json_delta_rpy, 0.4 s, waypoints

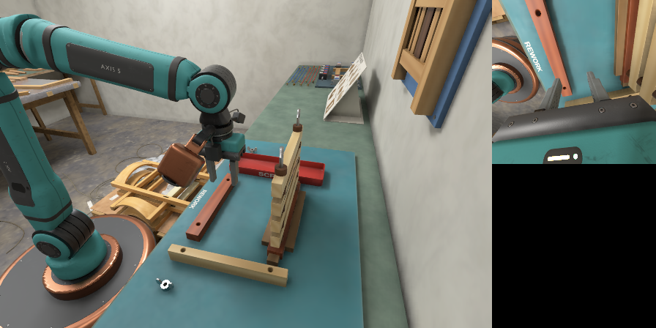R 642 134 912, 0 0 -100, 100 4 0, 49. Camera 889 -302 1270, -33 78 -54, 93 36 -4

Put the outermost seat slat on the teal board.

{"arm": {"position": {"x": 130.7, "y": 11.4, "z": 129.2}, "grip": 0.37}}
